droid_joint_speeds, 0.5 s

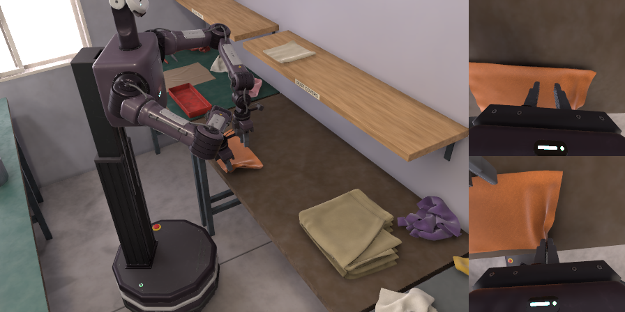R joints 70 23 -104 108 -66 -35 140, 367 -13 36, 20 11 -97, 48 -88 0, 2. L joints 83 36 -107 103 -68 -10 2, 428 119 70, 1 -6 -100, 45 -89 5, 29. Torso joints 767. Base. Camera 541 -1471 1176, -8 80 -59, 100 5 -7

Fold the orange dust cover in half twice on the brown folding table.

[0.00, 0.00, 0.00, 0.00, 0.00, 0.00, 0.00, 0.95, -0.01, -0.58, -0.02, -0.64, -0.05, 0.19, -0.06, 0.62, -0.001, 0.000, 0.000, 0.000]
